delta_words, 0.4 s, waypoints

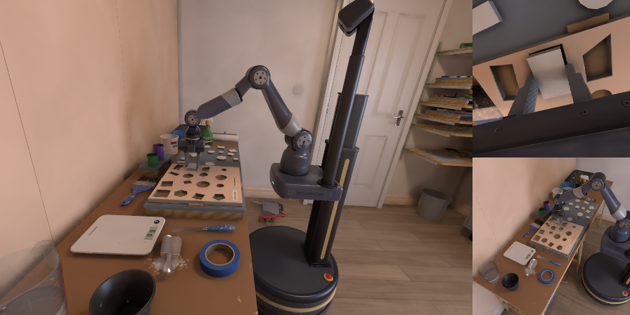R -183 397 968, 0 100 0, 100 0 2, 41. Base. Camera 484, 2 34 94, 100 -7 0

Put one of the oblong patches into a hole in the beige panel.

R down 1 ccw 1 open 15 B500500500
